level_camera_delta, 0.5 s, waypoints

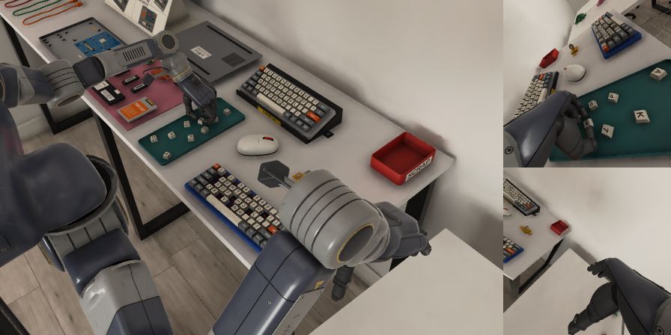R 124 554 364, 0 100 0, 74 0 67, 96, tips 15 -12 123, 21 106 124, 4 106 125, -13 107 122, -28 104 102. L -190 912 1095, 0 100 0, -84 0 55, 10, tips 18 -29 106, 18 -65 108, 6 -43 74, -10 -40 66, -21 -39 60. Base. Camera 920, -4 71 70, 100 5 0

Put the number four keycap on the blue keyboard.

R501500500 L500502500500500500491t500496500i501509500m500499500r500500500l500500499 B500500500
